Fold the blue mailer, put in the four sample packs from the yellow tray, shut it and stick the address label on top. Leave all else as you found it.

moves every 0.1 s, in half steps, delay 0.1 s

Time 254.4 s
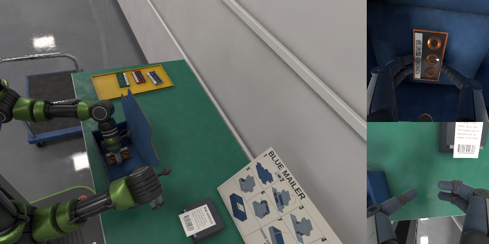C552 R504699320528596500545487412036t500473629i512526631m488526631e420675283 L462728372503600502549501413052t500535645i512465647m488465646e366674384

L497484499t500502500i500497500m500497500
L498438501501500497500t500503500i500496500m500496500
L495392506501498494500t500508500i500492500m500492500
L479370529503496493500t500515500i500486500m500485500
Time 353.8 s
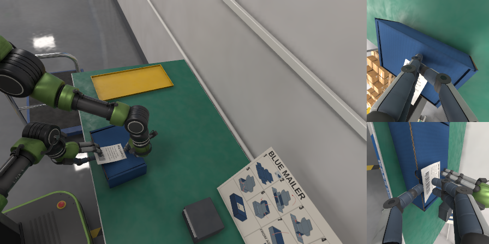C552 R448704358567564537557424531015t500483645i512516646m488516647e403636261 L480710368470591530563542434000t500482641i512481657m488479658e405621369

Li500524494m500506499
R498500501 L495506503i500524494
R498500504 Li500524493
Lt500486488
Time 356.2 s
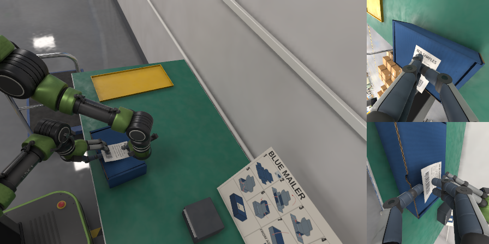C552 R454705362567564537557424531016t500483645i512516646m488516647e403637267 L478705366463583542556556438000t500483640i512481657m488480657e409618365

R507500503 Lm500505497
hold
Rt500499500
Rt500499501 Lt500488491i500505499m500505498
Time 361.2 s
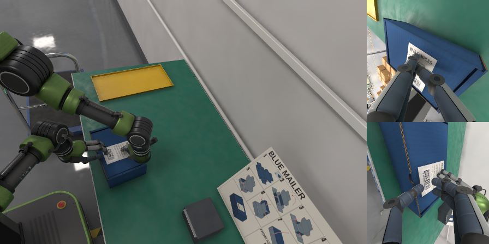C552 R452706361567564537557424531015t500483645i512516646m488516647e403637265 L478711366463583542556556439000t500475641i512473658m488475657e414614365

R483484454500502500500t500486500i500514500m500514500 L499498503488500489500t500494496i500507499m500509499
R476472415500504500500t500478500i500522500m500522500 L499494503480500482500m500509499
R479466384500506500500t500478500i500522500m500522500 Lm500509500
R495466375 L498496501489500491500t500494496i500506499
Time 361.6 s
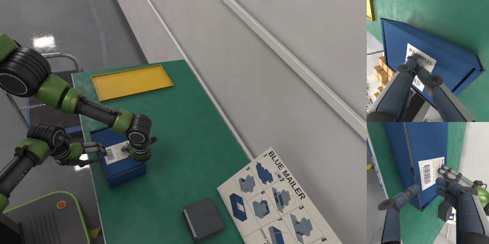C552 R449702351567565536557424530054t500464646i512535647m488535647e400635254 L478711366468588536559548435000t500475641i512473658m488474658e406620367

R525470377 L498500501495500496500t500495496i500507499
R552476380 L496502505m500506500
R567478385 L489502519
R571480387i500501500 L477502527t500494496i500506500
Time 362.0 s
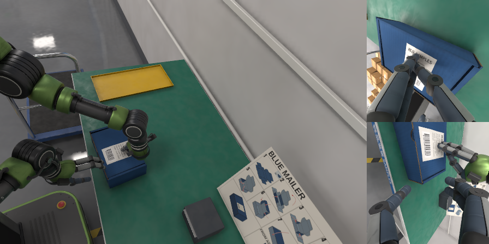C552 R456698331567565535558424529069t500456645i512542646m488542647e387629243 L478711367469589534560546434000t500476641i512474657m488473658e405621368

R571480387501502497500 L464502522m500507499
R566482397 L453504505m500507499
R544488429 L446504491t500493495i500505500m500506498
R523492463 L443504480t500493496i500504500m500507498
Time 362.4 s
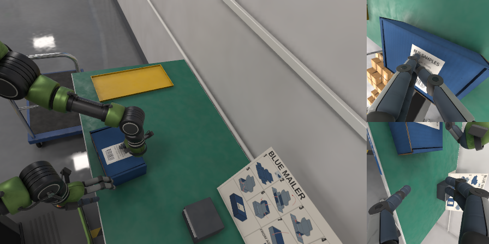C552 R466695314568564535558424529069t500456645i512543646m488542647e369626252 L473711369470589534560545434000t500476642i512474658m488473658e397626369

L443504476t500493495i500505500m500505498
L446504474t500494496i500508499m500506499
R499500498 L446502474t500496497m500507499
L451502478t500495497i500507500m500509499
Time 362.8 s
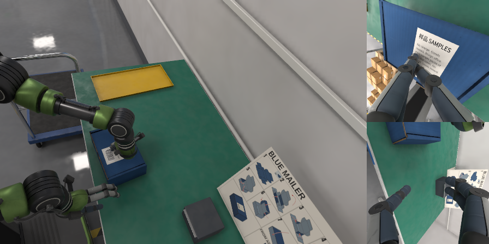C552 R467695312568564535557423529069t500456645i512543646m488542647e368626253 L466711365470589534560545434000t500475641i512472658m488475657e389630369

L463502484t500495496i500505500m500507500
Lt500496496m500508500
Lm500506500
Lt500495495i500508500m500506500
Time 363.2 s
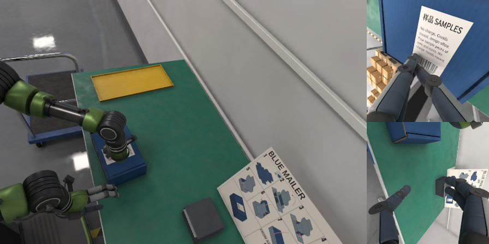C552 R467695312568564535557423529069t500456645i512543646m488542647e368626253 L461711363470589534560545434000t500476641i512472658m488475657e384632369

Lt500494495i500508499
hold
Lt500493494i500506500m500505500
hold
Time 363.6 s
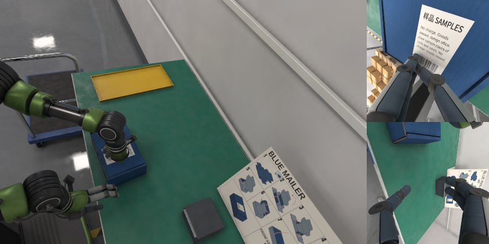C552 R467695312568564535557423529069t500456645i512543646m488542647e368626253 L461711363470589534560546434000t500476641i512474658m488474658e384632369

Li500505500
Lm500507499
L502504489i500507500m500508499
L509504474i500508499m500507499
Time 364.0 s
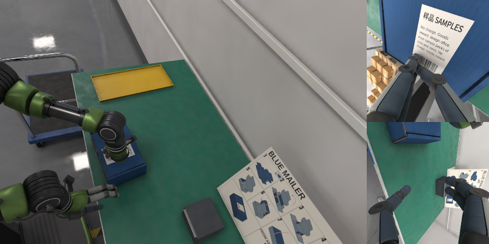C552 R467695312568564535557423529069t500456645i512543646m488542647e368626253 L461711362470589534560546434000t500477641i512473658m488475658e385632369

L518502459i500508499m500505500
L525502452i500508499
L534502465t500493495m500506499
L542500484i500508498
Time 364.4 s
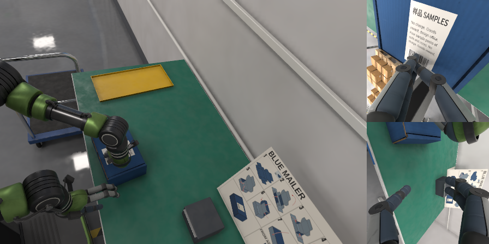C552 R467695312568564535557423529069t500456645i512543646m488542647e368626253 L465711356469589534559546434000t500476640i512473658m488473658e390629366

L547500505i500511498
L550500517i500514497
L550500524t500493496i500508499m500506499
L551500528i500507499m500506498
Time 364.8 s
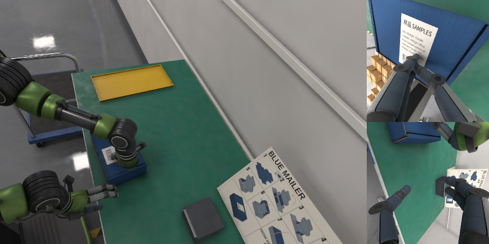C552 R467695312568564535557423529069t500456645i512543646m488542647e368626253 L472711357469589534560546434000t500475640i512475657m488474657e399625365

L551500528t500494495m500506499
L551500528i500506500m500507499
L532478534498500497500i500507500
L505448540494500495500t500495495m500508499
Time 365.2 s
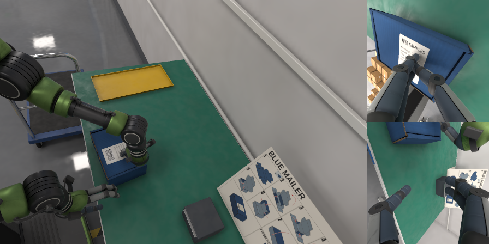C552 R467695312568564535557423529069t500456645i512543646m488542647e368626253 L480710362469589534560545434000t500476640i512474657m488475657e408619366

L472432555490500492500i500506500m500506500
L443430573487500487500m500507500
L425440589484500487500i500504499m500505500
L416446598483500485500i500504499m500505500
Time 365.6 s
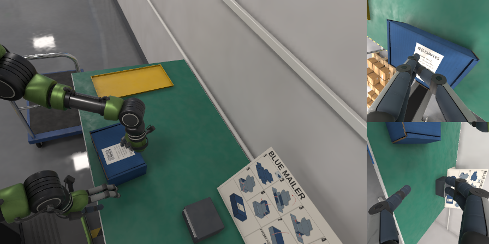C552 R467695312568564535557423529069t500456645i512543646m488542647e368626253 L473699373475593526563536431000t500477640i512475657m488476657e392629372

L416450600483500485500m500504500
L418452599484500487500t500493494
L419452601484500487500i500505499
L418452599484500487500m500504500
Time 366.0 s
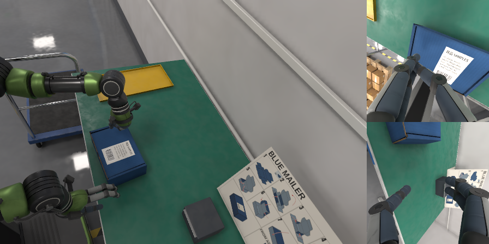C552 R467695313568564535557423529069t500456645i512543646m488542647e368626253 L462693387482597518565525428000t500477640i512476657m488475658e375635377

L433460579485500488500i500504500
L456474549i500504500m500505499
Lt500492495m500507499
Li500504500
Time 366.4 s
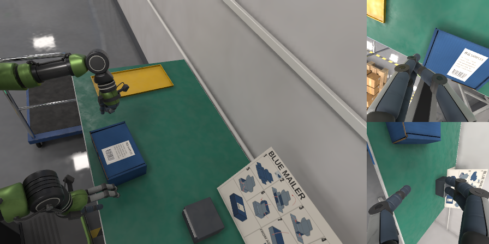C552 R467695313568564535557423529069t500456645i512543646m488542647e368626253 L453688398488599511566517427000t500477640i512476657m488475658e367636378

Lm500505499
Li500504500
Lt500493494
hold
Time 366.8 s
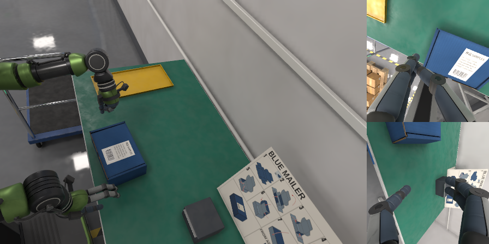C552 R467695313568564535557423529069t500456645i512543646m488542647e368626253 L453688398487599512566517427000t500476640i512474658m488475657e367636378

Li500505500m500505500
hold
Li500503500
Li500503500
L500500500i500504499
Lt500492495m500505499
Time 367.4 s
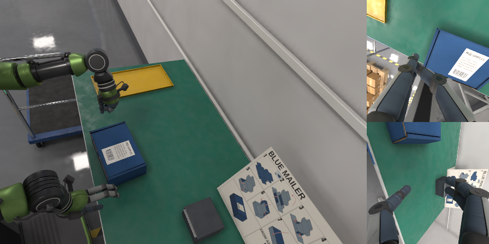C552 R467695312568564535557423529069t500456645i512543646m488542647e368626253 L454688398487599512566517427000t500477640i512473658m488475658e367636378

Li500502499
Li500505498
Lt500494495
Li500507499
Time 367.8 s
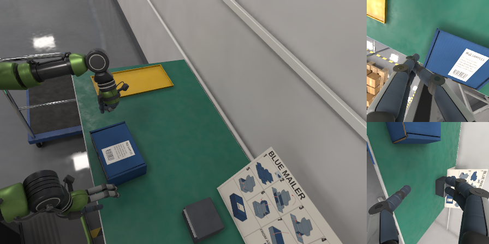C552 R467695313568564535557423529069t500456645i512543646m488542647e368626253 L454688398487599512566517427000t500475640i512475656m488474657e367636378

hold
Lt500494495m500506499
Li500507500
Li500506500m500506499
hold
Li500505500
Lt500494494m500506500
Li500505500m500505500
Lm500506500
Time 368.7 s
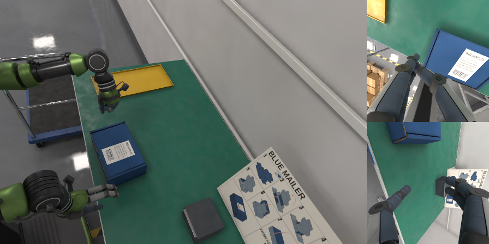C552 R467695313568564535557423529069t500456645i512543646m488542647e368626253 L454688398487599512566517427000t500477640i512475658m488476657e367636378

Lm500504500
Lt500492494i500504499
hold
Li500504499
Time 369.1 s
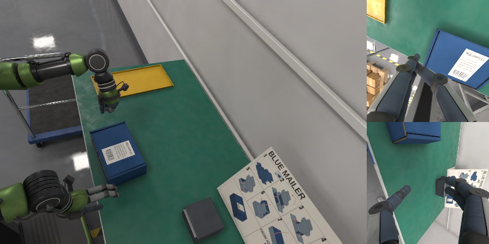C552 R467695313568564535557423529069t500456645i512543646m488542647e368626253 L454688398487599512566517427000t500477640i512475657m488475658e367636378

Li500504499m500505499
Li500505499
Lt500492495m500505498
hold
Li500506500m500506499
Li500505500
Lt500494494i500506500
Lt500494494i500505500m500507499
Lm500506500
Lt500493495i500505499m500506500
Lm500505500
Lm500505500
Lm500504500
Li500505499m500505499
Lt500493495
Li500506500
Li500505500m500505499
Li500506500m500506499
Li500505500
hold
Lm500506500
Li500506499m500505500
Lm500506500
Lm500505500
hold
Lm500505500
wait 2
Li500505500m500505499
hold
Lt500493495
Li500505500m500505499
Lm500505499
hold
Lt500493496i500505499m500506499
hold
Lm500506500
Lt500495496i500506499m500507500
Lm500506500
Lt500495495m500506500
Li500507500
Li500506500
Lm500506500
Lt500493495i500505500m500504500
Lm500505499
Lm500507499
Li500505500m500508498
Lm500509498
Lt500492495m500509497
Li500507500m500510497
Li500508499m500507498
Lt500493494i500507500m500509498
Li500505499m500508499
Li500505500m500509499
hold
Lt500493494
Li500503500m500511499
Li500505499m500508500
Li500506499m500510499
Li500507499m500508500
Li500510498
hold
Lm500507499
Lm500508499
Li500509499
Lt500491494i500507500m500510498
Li500509499m500510497
Li500507500
Lm500508498
Lm500503499
Lt500492494i500509499m500505499
Lm500505500
Lm500506500
Li500509498m500505500
Lt500493494m500505500
Li500508499
Lt500493493i500508499m500505500
Li500509500
Lt500492494i500508500m500504500
hold
Li500505500m500505499
Lm500507498
Lt500491494m500506499
hold
Li500506499
Lt500492495i500506499
Li500506498
Li500507498m500504500
Li500505498
Li500509498
Lm500506500
Lm500506500
Li500511498
Li500508499m500507499
Lt500493496m500508499
Li500507500m500510498
Lm500509498
Li500510499m500509498
Lt500493495i500508500m500509497
Lt500492495i500507500
Lm500507497
Lt500493495i500506500m500509498
Lt500495496m500508499
Lt500495497
Lt500493496
Lt500493496i500506499m500507500
Lt500495497
Li500507499m500508500
Lt500496497i500507498
Li500508498
Li500505498
Lt500494496i500508498m500508499
Li500511498
Lt500495496i500508499
Li500508500
Lt500495495m500509499
Lt500494494
Li500508500
Lt500493493
Lt500492493i500507500
Lt500492492i500505500
Lt500491492i500505499
Li500506499
Lt500491492i500503500
Lt500491492i500503500
Lt500491491
Li500506499
Li500507499
Li500505499
Li500503500
hold
Li500502500
Lt500489492
Li500505499
Lt500489493
Li500505498
Li500505498
Lt500490493
done
